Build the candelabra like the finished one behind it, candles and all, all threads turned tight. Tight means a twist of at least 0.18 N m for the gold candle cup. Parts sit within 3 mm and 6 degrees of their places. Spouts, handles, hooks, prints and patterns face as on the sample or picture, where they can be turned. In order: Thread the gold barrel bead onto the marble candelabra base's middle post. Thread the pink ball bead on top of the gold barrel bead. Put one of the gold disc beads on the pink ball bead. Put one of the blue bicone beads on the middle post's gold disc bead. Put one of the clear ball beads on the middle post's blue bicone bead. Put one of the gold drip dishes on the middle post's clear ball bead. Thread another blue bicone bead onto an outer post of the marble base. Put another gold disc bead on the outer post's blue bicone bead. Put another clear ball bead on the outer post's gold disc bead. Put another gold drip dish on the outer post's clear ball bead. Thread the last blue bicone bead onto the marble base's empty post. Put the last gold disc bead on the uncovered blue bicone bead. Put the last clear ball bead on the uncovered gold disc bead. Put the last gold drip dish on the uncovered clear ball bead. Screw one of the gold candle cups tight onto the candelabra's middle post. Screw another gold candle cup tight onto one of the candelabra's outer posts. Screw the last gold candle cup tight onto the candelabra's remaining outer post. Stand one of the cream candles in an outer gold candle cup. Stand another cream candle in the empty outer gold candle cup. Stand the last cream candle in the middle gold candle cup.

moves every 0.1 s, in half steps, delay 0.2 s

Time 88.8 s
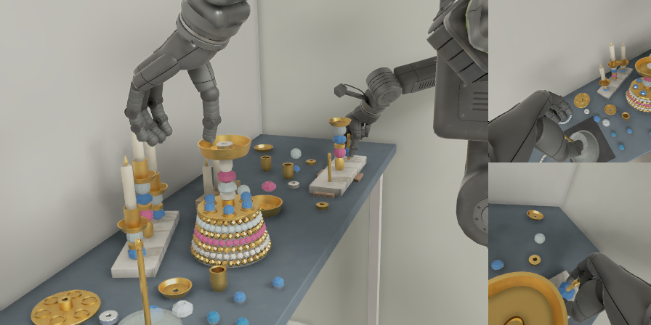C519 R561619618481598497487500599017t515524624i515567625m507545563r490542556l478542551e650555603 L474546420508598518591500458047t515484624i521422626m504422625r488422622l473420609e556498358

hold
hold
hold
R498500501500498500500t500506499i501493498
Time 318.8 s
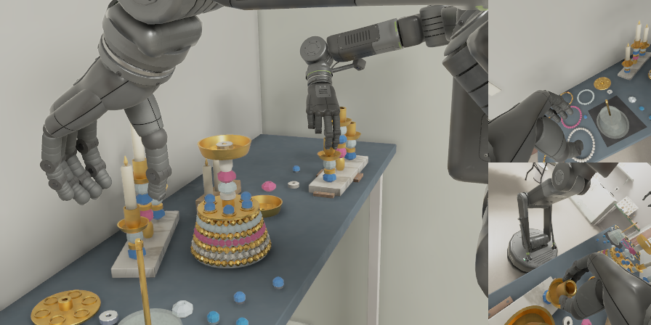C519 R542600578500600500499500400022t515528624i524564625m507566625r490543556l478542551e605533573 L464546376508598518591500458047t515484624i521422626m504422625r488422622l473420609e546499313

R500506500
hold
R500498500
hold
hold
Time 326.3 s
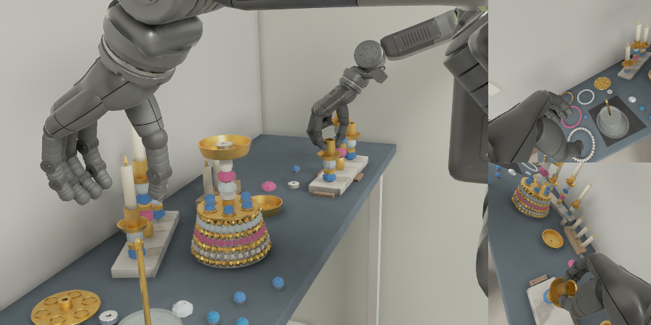C519 R542600577500600500401500488021t516529624i524564626m506566625r490541557l479541552e636525568 L464546376508598518591500458047t515484624i521422626m504422625r488422622l473420609e546499313

R500500503502560499500m500490496r499502499l500501499
R500500503502560499500
R500500503503550500500
R501498504501530502500
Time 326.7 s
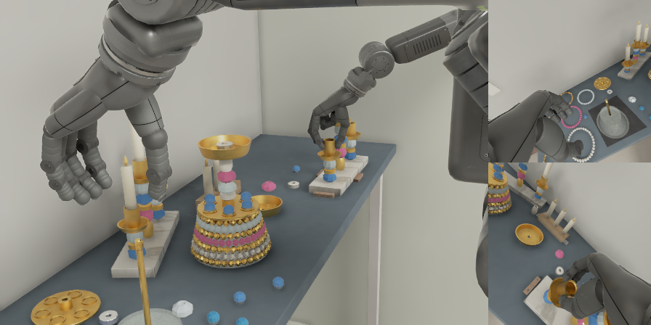C519 R542600577500600499405501530021t516529624i524564626m506566625r490542556l478541551e638524567 L464546376508598518591500458047t515484624i521422626m504422625r488422622l473420609e546499313

R501498504500510500500
hold
hold
R498500501500500500500
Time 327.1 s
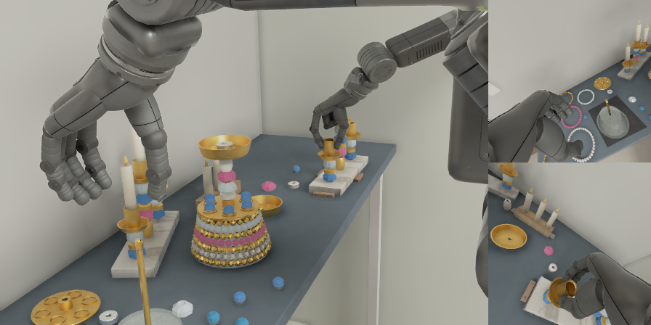C519 R542600577499600500414500551021t516529624i524564626m506565625r490543556l478542551e637524567 L464546376508598518591500458047t515484624i521422626m504422625r488422622l473420609e546499313

hold
Rt499519494
hold
hold
hold
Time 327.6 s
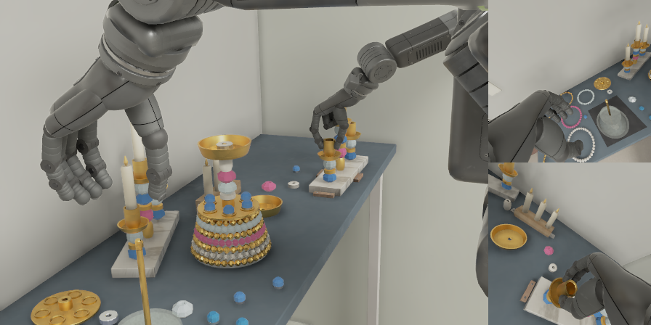C519 R542600577499600500414499552021t516529624i524564626m506565625r490543556l478542551e637524567 L464546376508598518591500458047t515484624i521422626m504422625r488422622l473420609e546499313

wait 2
R500500503500498500500t500514496i499492498m500493498
R501498504500492497500t500505499i500497499m500497499
R502500503500472497500t500499500i500501500m500501500
R501500502499450498500i499501500m500501500
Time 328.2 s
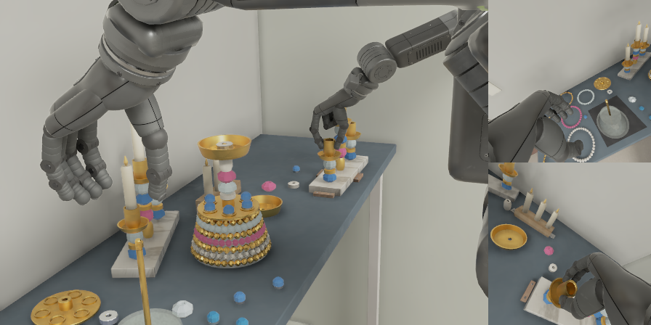C519 R542600577499600500414499551021t515528624i524564626m506565625r490543556l478542551e637524567 L464546376508598518591500458047t515484624i521422626m504422625r488422622l473420609e546499313

R501500502499440498500t499498500i499501500m500502500
R500500503500440500500t499498500i500502500m500502500
R500500503500440500500t499495500i500506500m500505500r500499501l500499501
R498500501498438501500i500506499m500506500r500499502
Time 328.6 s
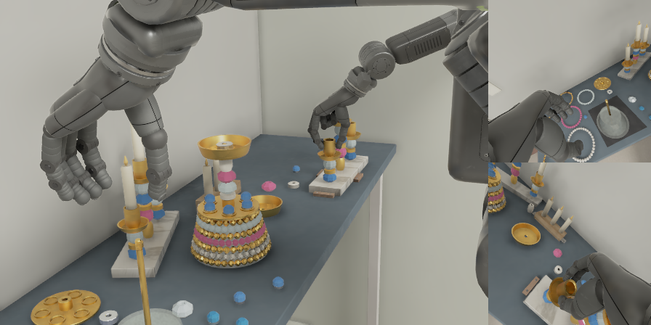C519 R542600578501600500403501525026t516527624i524567626m506568626r490543556l478542551e638524567 L464546376508598518591500458047t515484624i521422626m504422625r488422622l473420609e546499313

R497500500498434501500m500503500r500498506l501498505
R496500501500428500500i500501500r500499504l501499503
R496498501500420500500t500499500i500499500r500499507l501499506
R496498501500406500500
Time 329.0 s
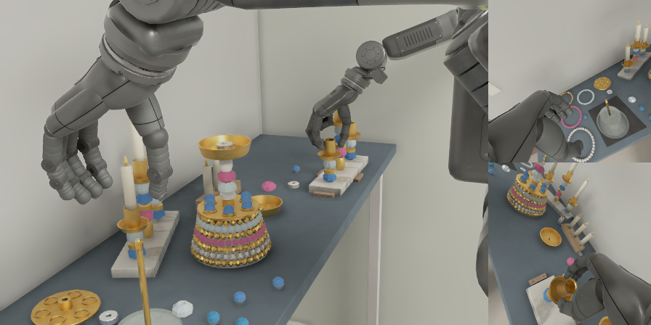C519 R543601578501600500402501481036t515522624i524573625m506573626r490542558l478540553e635525568 L464546376508598518591500458047t515484624i521422626m504422625r488422622l473420609e546499313

R498500501500396500500l501499504
R498500501500392500500r500500502e414532516
R498500501500388500500l500500501
R498498501500388500500
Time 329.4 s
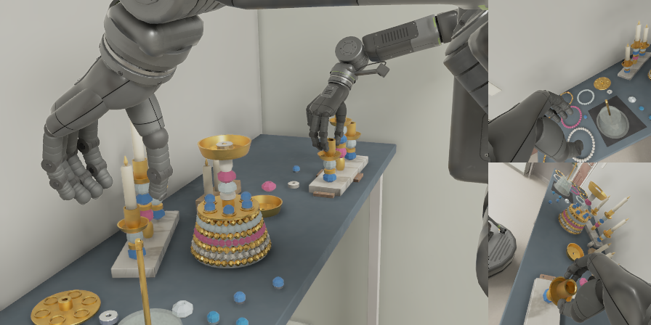C519 R542600578500600500433500426036t515522624i524573625m506573626r490540565l479539559e624531571 L464546376508598518591500458047t515484624i521422626m504422625r488422622l473420609e546499313

R498500501500388497500e404520501
R500500503500390497500
R498500501502390499500
R500500503502390499500e437500493
